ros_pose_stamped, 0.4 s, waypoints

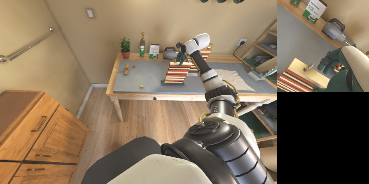R 480 -633 258, 1 -1 -100, 86 -51 1, 33, tips 15 23 124, 24 71 125, 6 71 125, -10 41 65, -21 39 59. Base. Head -29 49. Camera 79 -44 666, 55 -31 -78, -48 -88 2
pose: {position: {x: 0.4801, y: -0.6330, z: 0.2580}, orientation: {x: 0.868, y: 0.497, z: 0.002, w: 0.005}}
gripper: {position: 0.0327}
thumb: {thumb_x: 0.0151, thumb_y: 0.0230, thumb_z: 0.1242}
index: {index_x: 0.0240, index_y: 0.0708, index_z: 0.1251}
middle: {middle_x: 0.0060, middle_y: 0.0706, middle_z: 0.1250}
ring: {ring_x: -0.0098, ring_y: 0.0409, ring_z: 0.0650}
little: {little_x: -0.0212, little_y: 0.0394, little_z: 0.0591}
base: {forward: 0.0000, left: 0.0000, turn_left: 0.000}
head: {pan: -0.498, tilt: 0.850}

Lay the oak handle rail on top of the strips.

pose: {position: {x: 0.4802, y: -0.6330, z: 0.3332}, orientation: {x: 0.867, y: 0.497, z: 0.002, w: 0.005}}
gripper: {position: 0.0348}
thumb: {thumb_x: 0.0151, thumb_y: 0.0217, thumb_z: 0.1242}
index: {index_x: 0.0238, index_y: 0.0709, index_z: 0.1252}
middle: {middle_x: 0.0060, middle_y: 0.0707, middle_z: 0.1251}
ring: {ring_x: -0.0098, ring_y: 0.0399, ring_z: 0.0660}
little: {little_x: -0.0208, little_y: 0.0395, little_z: 0.0596}
